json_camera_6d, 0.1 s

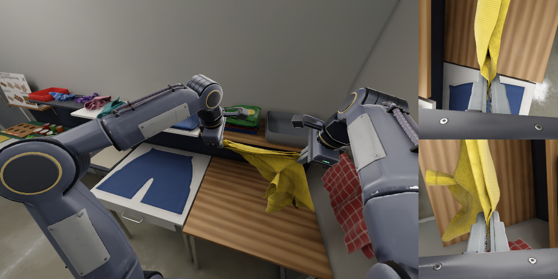R 288 60 471, -3 51 86, 34 -81 49, 4. L 40 14 534, 23 56 80, -23 83 -51, 3. Base. Head 17 36. Camera 1624, 0 -81 -58
{"right": {"position": [0.288, 0.060, 0.471], "rotation": [-0.940, -0.307, 0.145, 0.338, -0.805, 0.487], "gripper": 0.004}, "left": {"position": [0.040, 0.014, 0.534], "rotation": [0.946, 0.059, -0.320, -0.225, 0.828, -0.513], "gripper": 0.003}, "base": [0.000, 0.000, 0.000], "head": [0.302, 0.620]}

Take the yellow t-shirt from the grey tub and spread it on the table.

{"right": {"position": [0.294, 0.061, 0.469], "rotation": [-0.939, -0.316, 0.136, 0.341, -0.805, 0.485], "gripper": 0.006}, "left": {"position": [0.039, 0.014, 0.534], "rotation": [0.946, 0.059, -0.318, -0.225, 0.828, -0.513], "gripper": 0.004}, "base": [0.000, 0.000, 0.000], "head": [0.301, 0.620]}
